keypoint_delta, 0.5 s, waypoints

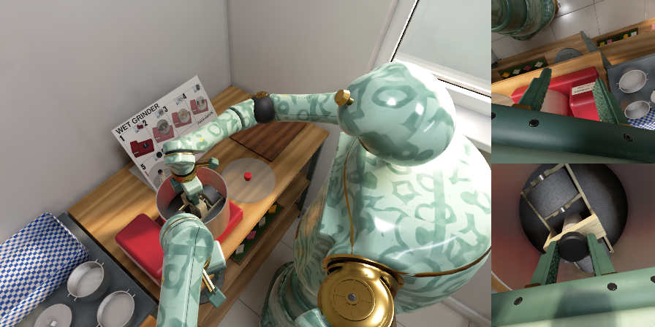R -172 765 474, 1 100 1, 55 0 -83, 37. L -102 657 191, -1 100 0, -93 -1 -37, 58. Base. Camera 968, 0 78 62, 100 0 0

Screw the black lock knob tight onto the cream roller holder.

R500500500494499510507499492 L500500500500501500499501501 B500500500
